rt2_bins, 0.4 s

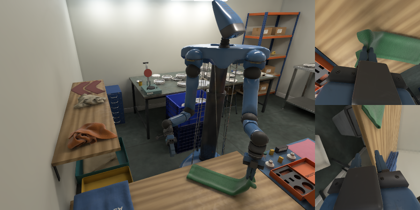R 549 -288 851, 75 34 -57, 52 24 82, 43. L 703 154 919, 22 -6 -97, -22 -98 1, 8. Base. Camera 1466 -145 1676, -87 -23 -44, -25 97 -2

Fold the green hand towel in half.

0 128 128 128 128 128 128 139 121 97 147 128 128 128 243 128 128 128
